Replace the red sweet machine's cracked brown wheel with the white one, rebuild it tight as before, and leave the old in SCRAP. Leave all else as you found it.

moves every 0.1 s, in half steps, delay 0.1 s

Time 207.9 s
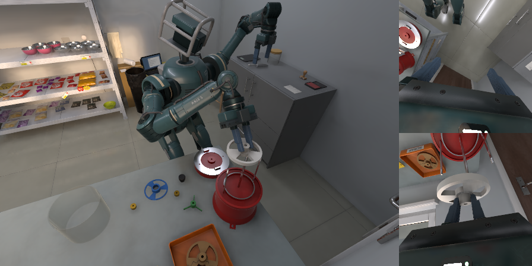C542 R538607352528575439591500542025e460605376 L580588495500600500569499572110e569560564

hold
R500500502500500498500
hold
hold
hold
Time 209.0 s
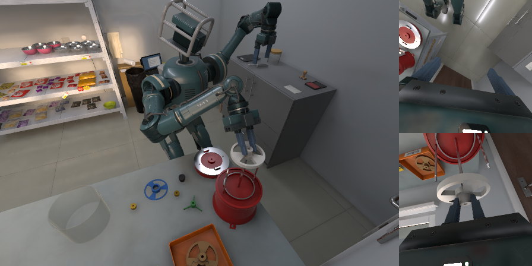C542 R541612352527574439592500540025e461607376 L580588495500600500569499572110e569560564

R500510500
R500510500498500502500
R500510500
R502510502498500502500
R502510502
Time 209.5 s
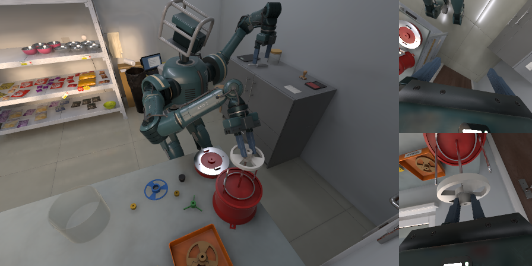C542 R541615352526574438592502540025e461608376 L580588495500600500569499572110e569560564

R502512502498500502500
R500512500
R500510500
R500510500
R500512500
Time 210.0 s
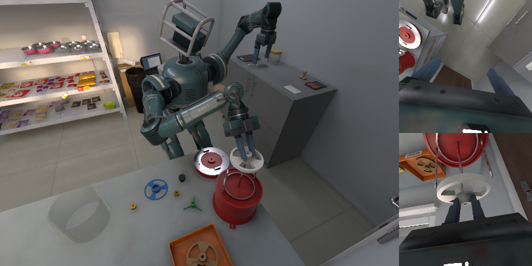C542 R541618352525574438592503540025e461609376 L580588495500600500569499572110e569560564

R498512500502500498500
R498508500503500495500
R498504500
hold
hold
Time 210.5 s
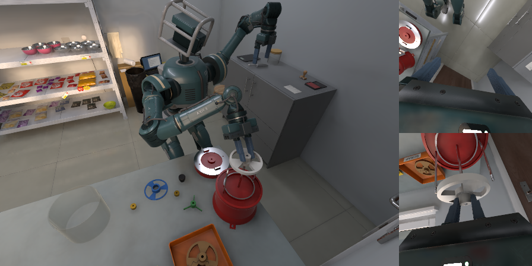C542 R541620352526574439592501540025e460611376 L580588495500600500569499572110e569560564

R500524500
R500552500
R498576498
R500588498e479538497
R500596500e482538499
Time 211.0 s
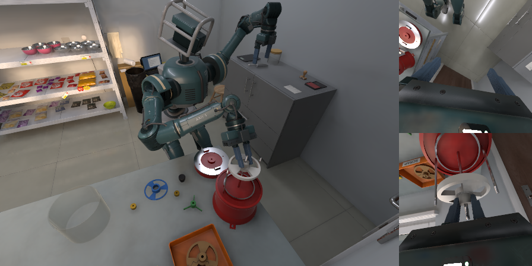C542 R541630352526574439592501540025e458617375 L580588495500600500569499572110e569560564

R498592500e484538500
R498578500e488536502
R500562500e490526502
R500546500
R498532500
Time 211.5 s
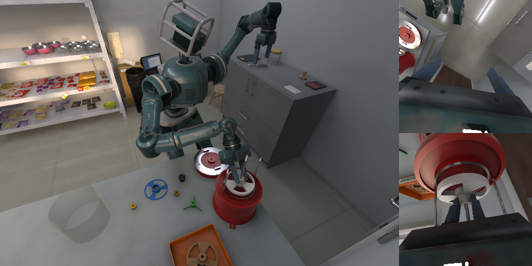C542 R541653352526574439592501540025e454626375 L580588495500600500569499572110e569560564

R498522500
R500518500500500500515
R500510500
R500502500
hold
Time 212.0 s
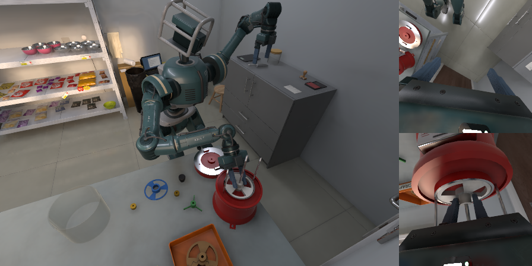C542 R541659352526574439592501540037e453629375 L580588495500600500569499572110e569560564

R500500500
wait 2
R492480515
R485458533500500500517
R476442538500498500500
R469438533502494502500
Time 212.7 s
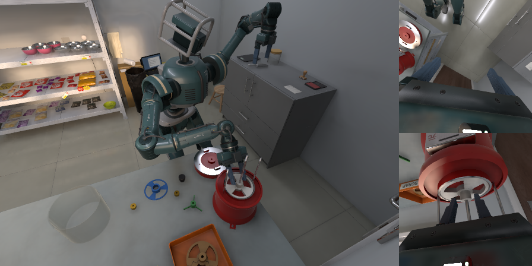C542 R539655356527574439591501540041e452627375 L580588495500600500569499572110e569560564

R459452521502490502500
R451476510502486502500
R432500506504480501500e410490504
R414520509505474503500
R409532512505472503500
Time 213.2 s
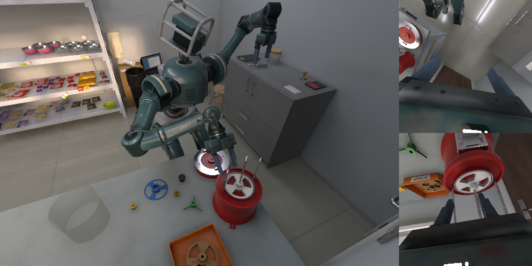C542 R526645361533576444586501551057e438623375 L580588495500600500569500572110e569560564

R409538512504470501500
R410540510502472502500
R408542510502474502500
R411542512502476500500
R408542510502476500500
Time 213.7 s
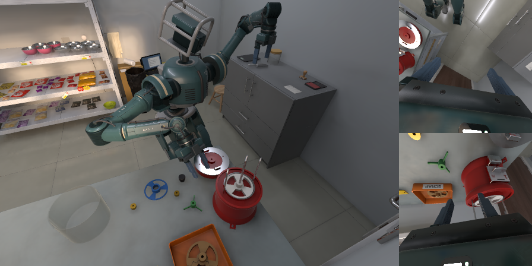C542 R501655364545578456569501572057e402619387 L580588495500600500569500572110e569560564

R410542510500474500500
R410542510500474498500e430452594
R409542512500474498500e443456592
R410540510500476498500e458458581
R412540510500476498500e470468569
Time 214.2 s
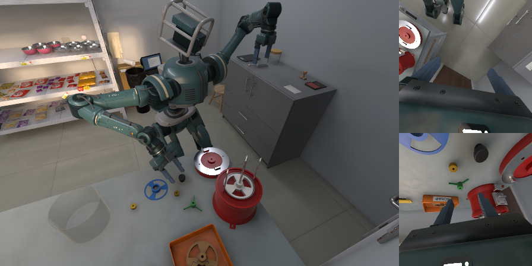C542 R476667367555578469550500587057e379605412 L580588495500600500569499572110e569560564

R414538507498476498500e472496565
R414538507498476498500e471522563
R415540511498476498500e475538561
R427534511497478496500
R443526509497482496500
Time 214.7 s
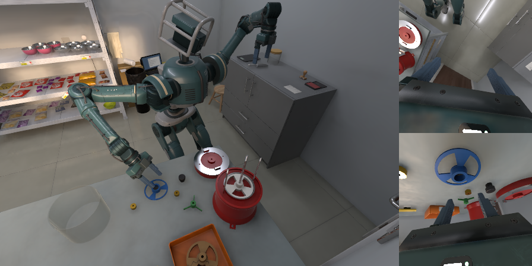C542 R451678370562576480530500595057e371606431 L580588495500600500569499572110e569560564

R466516505498488498500
R488506502
hold
hold
hold
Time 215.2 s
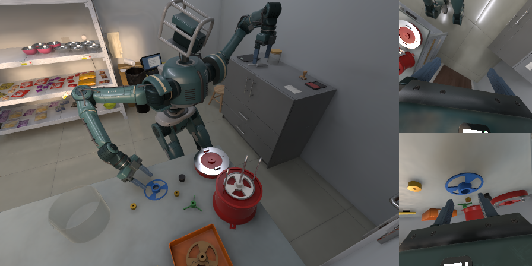C542 R443682371565574485522500598057e369611436 L580588495500600500569499572110e569560564

R514516498
R528534496
R533540493
R533538493502500500500
R525530494
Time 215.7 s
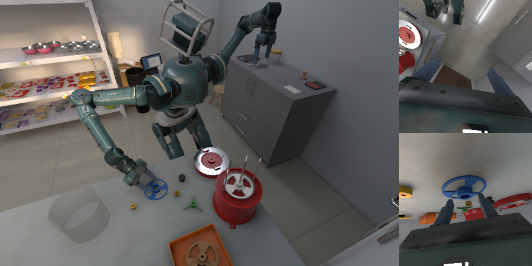C542 R449689370565574486522500598057e370612430 L580588495500600500569499572110e569560564

R517520495
hold
R502502502
hold
R500500500500500500460
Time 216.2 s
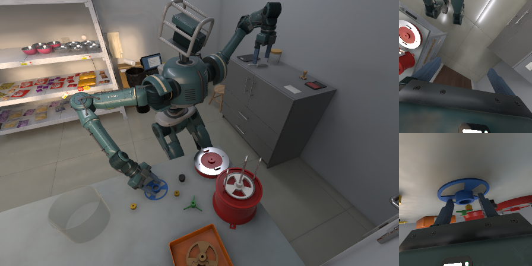C542 R452692369565574486522499598057e372613424 L580588495500600500569499572110e569560564

R500500500500500500460
R500500500500500500460
R500500500500500500460
R500500500500500500490
R500500500500500500490
R500500500500500500490
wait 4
R508484497500502500500
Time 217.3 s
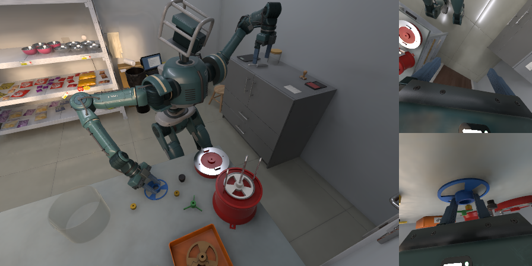C542 R452692369565574486522499598039e372613424 L580588495500600500569499572110e569560564

R517466495500504502500
R534446495500508502500
R549430492500512502500
R559420489503520504500
R563416486503526504500
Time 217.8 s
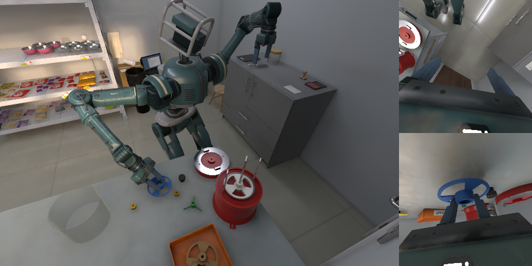C542 R459681368563576482527500596039e374608422 L580588495500600500569499572110e569560564

R565416486502526502500e515494469
R565416486502524500500e517512463
R565416486502524500500e521522452
R565416486502524502500
R563416486500524502500
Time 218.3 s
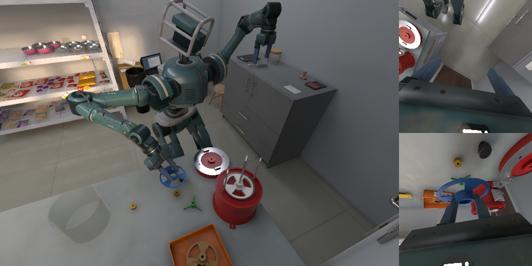C542 R477658364555578470549499587039e379606412 L580588495500600500569499572110e569560564

R563418486500522500500
R565418486500522500500
R565418486500524500500
R565418486498526500500
R563420488498526500500
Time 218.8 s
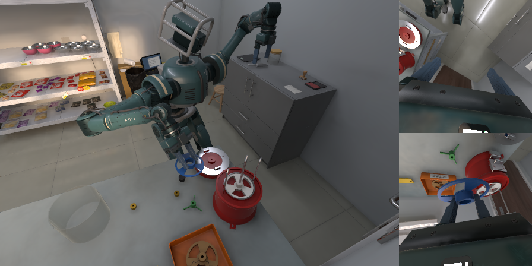C542 R495635361547578459567500575039e398616390 L580588495500600500569499572110e569560564

R567422488498522500500
R571424487498520498500e623478457 Le500500498
R575430486498520498500
R581438485496520499500
R589456484496520499500e606460494
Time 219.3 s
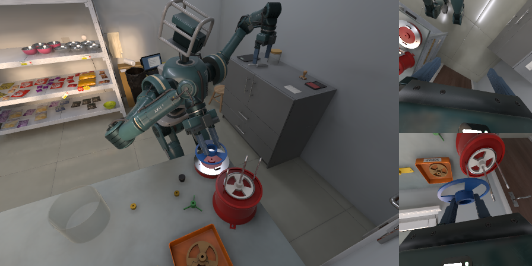C542 R514614357537577449581500558039e432613375 L580588495500600500569499572110e569560564

R595472483495520497500e596456503
R593492484495520497500e586468509
R583512485495518497500
R553540490498510498500
R524564496
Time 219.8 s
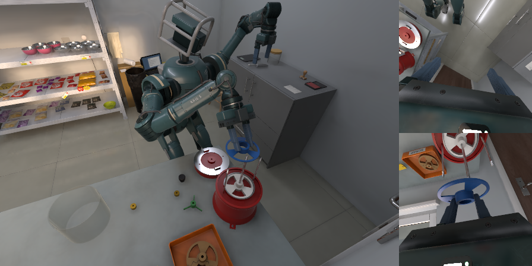C542 R538608353527575440591500541039e459604376 L580588495500600500569499572110e569560564

R506580499500500498500
R500588500
R500590500
R500588500e481538497
R500588500e484536498
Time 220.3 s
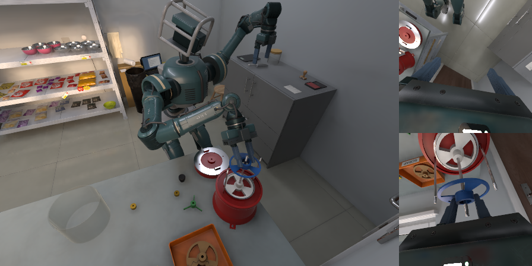C542 R541629352527574439592500540039e458616375 L580588495500600500569499572110e569560564

R498584500e482532499
R500574500e486530500
R500558500
R500532500
hold
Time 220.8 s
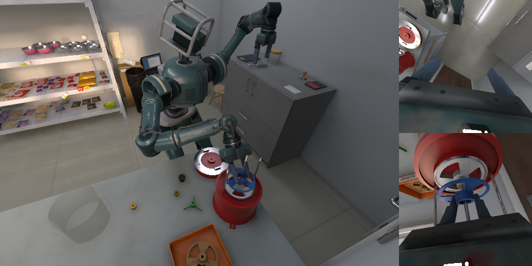C542 R541650352527574439592499540039e454624375 L580588495500600500569499572110e569560564

R500500502
hold
R500500500
R500504500
R498508500
R498510500
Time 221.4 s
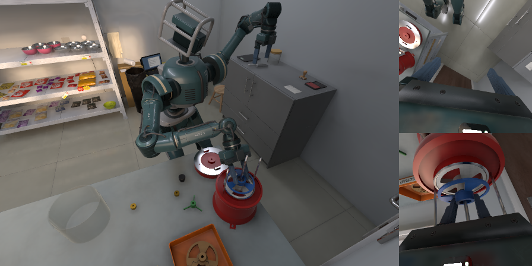C542 R541652352527574439592500540039e454625375 L580588495500600500569499572110e569560564

R500510500
R500508500
R500508500
R500508500
R500510500
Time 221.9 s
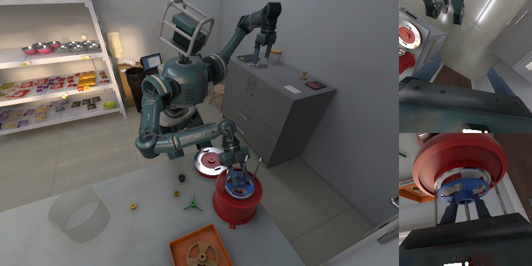C542 R541654352527574439592500540039e453626375 L580588495500600500569499572110e569560564

R500510500
R500510500
R500510500
R500510500
R500508500
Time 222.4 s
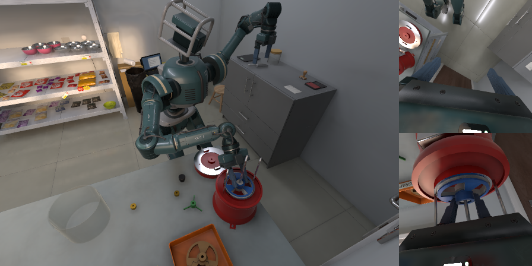C542 R541657352527574439592499540039e453627375 L580588495500600500569499572110e569560564

R500506500
R500504500
hold
hold
R500500502500500500515
hold
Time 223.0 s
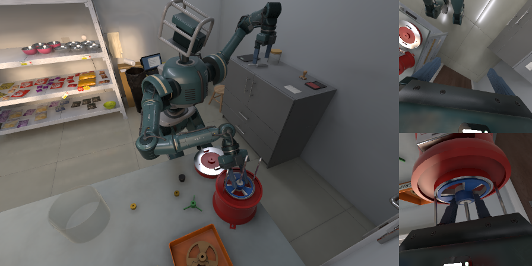C542 R541658352527574439592500540039e453628375 L580588495500600500569499572110e569560564

hold
hold
R499494504
R491476520
R485454531500500500489
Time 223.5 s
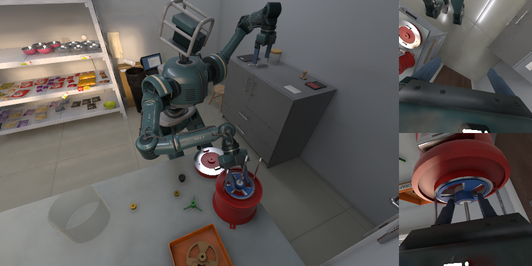C542 R541658353527574439592500540054e453628375 L580588495500600500569499572110e569560564

R482430529
R481410521e499458496
R483402507e499448496
R485398494
R486396490
